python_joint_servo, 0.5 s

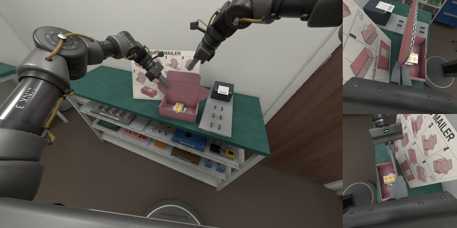R joints 127 9 -124 70 -35 41 -86, 670 -21 256, 23 48 -85, 97 -21 14, 0. L joints 109 15 -126 53 -28 63 -117, 688 93 145, -8 -67 -74, -98 17 -5, 2. Torso joints 587. Base. Head 6 46. Camera 130 9 485, 70 7 -71, 11 -99 0
right.servo_j([2.215, 0.155, -2.167, 1.216, -0.615, 0.710, -1.509])
right.gripper.move(0.000)
left.servo_j([1.896, 0.257, -2.200, 0.927, -0.492, 1.102, -2.040])
left.gripper.move(0.002)
torso.move(0.587)
base.move(0.000, 0.000, 0.000)
head.move(0.107, 0.796)

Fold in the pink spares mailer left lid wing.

right.servo_j([2.186, 0.199, -2.121, 1.409, -0.609, 0.534, -1.445])
left.servo_j([1.892, 0.252, -2.203, 0.918, -0.491, 1.107, -2.041])
left.gripper.move(0.000)
